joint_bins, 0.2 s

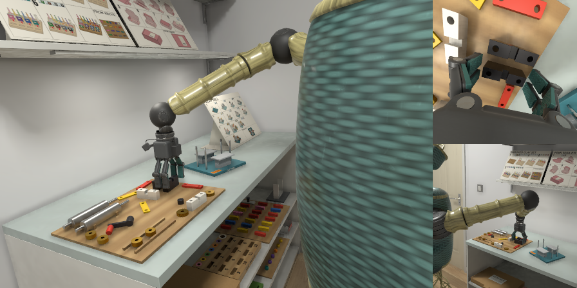R joints 108 20 59 95 -74 -65 39, 756 16 39, 0 0 -100, 47 -88 0, 91. Torso joints 620. Base. Camera -102 480 395, 76 -60 -24, -63 -77 -7

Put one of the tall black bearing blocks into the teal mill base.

128 128 128 128 128 128 128 117 128 128 128 128
